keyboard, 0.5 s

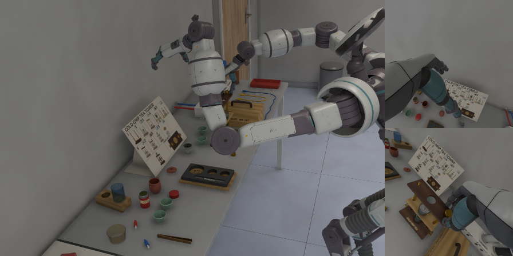R 118 914 2134, 1 100 1, -100 1 3, 34, tips 23 34 153, 33 92 156, 9 83 154. L -145 586 1747, -13 77 62, 98 0 20, 119, tips 21 14 152, 30 -130 154, 6 -130 154. Base. Camera 1189, -4 47 88, 100 8 0

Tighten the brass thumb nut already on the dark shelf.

R> a1 r2 w1 q34 x1 thumb 0 2 0 index 0 -2 -2
